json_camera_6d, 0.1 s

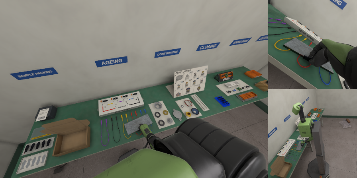R 62 357 788, -17 37 91, -38 -88 28, 3, tips 15 37 124, 24 54 126, 7 56 125, -10 40 64. Base. Camera 857, 0 -64 -77
{"arm": {"position": [0.062, 0.357, 0.788], "rotation": [-0.909, 0.299, -0.291, -0.380, -0.880, 0.284], "gripper": 0.003, "thumb": [0.015, 0.037, 0.124], "index": [0.024, 0.054, 0.126], "middle": [0.007, 0.056, 0.125], "ring": [-0.010, 0.040, 0.064]}, "base": [0.000, 0.000, 0.000]}

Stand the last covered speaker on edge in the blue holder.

{"arm": {"position": [0.062, 0.351, 0.782], "rotation": [-0.909, 0.296, -0.293, -0.380, -0.878, 0.291], "gripper": 0.000, "thumb": [0.016, 0.045, 0.122], "index": [0.023, 0.050, 0.125], "middle": [0.006, 0.053, 0.124], "ring": [-0.010, 0.040, 0.061]}, "base": [0.000, 0.000, 0.000]}
